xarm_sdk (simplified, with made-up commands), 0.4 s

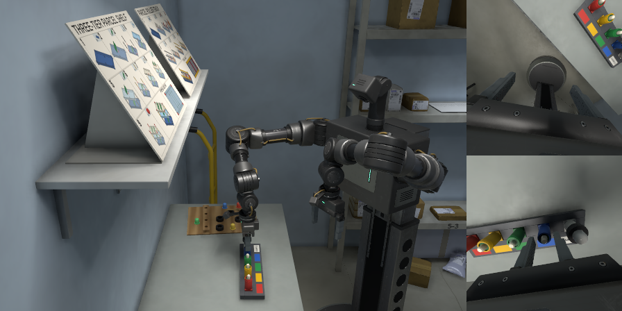R 501 -186 84, 0 0 -100, -45 -89 0, 37. L 369 117 286, 0 0 -100, 0 -100 0, 110. Base. Camera 1267 1041 1060, -46 -80 -37, -87 50 -1
right.set_servo_cartesian([500.9, -186.3, 84.0, -179.9, 0.2, -26.7])
right.set_gripper_position(285)
left.set_servo_cartesian([368.6, 117.3, 285.8, 180.0, 0.0, 0.1])
left.set_gripper_position(850)
base.move(0.0, 0.0, 0.0)

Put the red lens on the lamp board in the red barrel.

right.set_servo_cartesian([499.4, -189.0, 111.8, -179.8, 0.1, -26.7])
left.set_servo_cartesian([368.6, 117.3, 285.9, 180.0, 0.0, 0.1])
